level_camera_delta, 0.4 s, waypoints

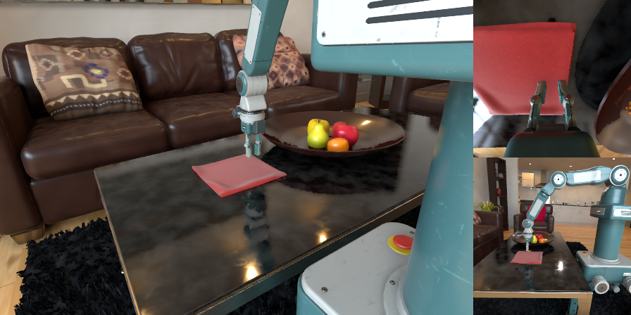R 34 303 768, -1 100 3, 85 -1 53, 18. Base. Camera 790, -2 38 92, 100 5 0

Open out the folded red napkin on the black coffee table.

R481510560506500504500 B500500500
